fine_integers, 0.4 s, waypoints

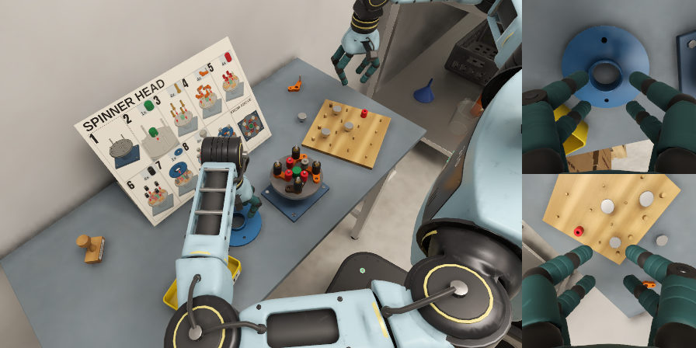R 406 -283 176, 0 0 -100, 74 67 0, 32, tips 19 -24 131, 19 24 131, -19 24 131, -19 -23 131. L 463 167 61, 0 0 -100, -51 -86 0, 40, tips 18 28 131, 19 -28 131, -19 -28 131, -19 28 131. Base. Camera 184 406 739, 36 -44 -82, -82 -57 -5
40631,-28300,17572,12706,28718,54,3186,1877,-2388,13077,1857,2417,13125,-1857,2406,13082,-1857,-2350,13080,46275,16670,6090,-30288,8308,54,3974,1818,2779,13141,1857,-2815,13133,-1857,-2824,13112,-1857,2762,13146,0,0,0

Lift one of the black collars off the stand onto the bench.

40611,-28295,17581,12646,28629,-4,3192,1877,-2391,13156,1857,2409,13131,-1857,2361,13087,-1857,-2342,13089,41591,12042,13932,-29002,12039,18,2578,1818,1804,12917,1857,-1526,12833,-1857,-1543,12812,-1857,1411,12844,-8,3,0
